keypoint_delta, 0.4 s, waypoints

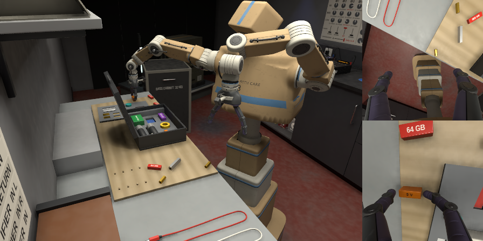R -322 648 1651, -4 100 9, 41 10 -91, 59, tips 0 -66 146, 0 9 146. L 171 457 873, 0 100 0, -79 0 61, 126, tips 0 75 146, 0 -74 147. Base. Camera 686, 0 45 90, 100 1 0

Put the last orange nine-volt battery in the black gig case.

R500500500512502474488497526t500510500i500491494 L500500500500500500500500500 B500500500
